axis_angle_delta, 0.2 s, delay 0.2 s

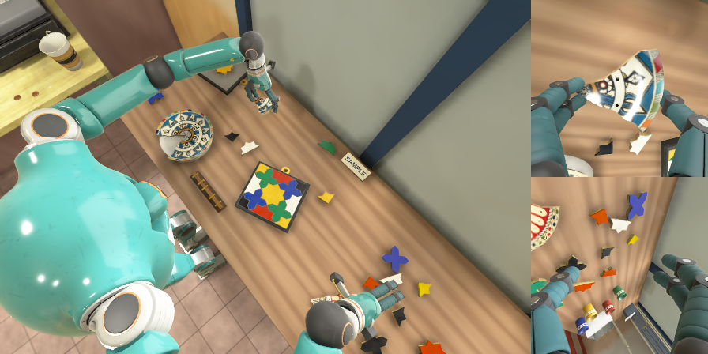R 477 -517 997, 54 -36 -76, 83 10 55, 96, tips 0 -59 145, 12 58 146, -12 51 146. L 630 167 880, 4 -13 -99, 24 -96 14, 87, tips 0 54 146, 12 -50 146, -12 -49 146. Base. Camera 332 -300 1636, 17 28 -94, 82 -57 -3

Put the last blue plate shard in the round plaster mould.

right position: 0.0 0.0 0.0; gripper: 9.6; thumb: 0.0 0.0 0.0; index: 0.0 0.0 0.0; middle: 0.0 0.0 0.0
left position: -3.5 0.7 2.2; rotation: 0.24 -0.03 -0.97 15.9; gripper: 7.2; thumb: 0.0 -0.5 0.0; index: 0.0 0.4 0.0; middle: 0.0 0.5 0.0
base: 0.0 0.0 0.0
